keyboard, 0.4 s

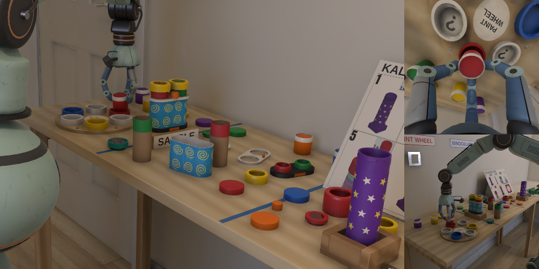R -204 390 1550, 0 100 0, -63 0 77, 33, tips 0 -31 146, 27 16 146, -9 5 145. Base. Camera 451, 2 30 95, 100 -6 0

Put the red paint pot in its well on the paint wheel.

> f17 x15 middle -3 1 2
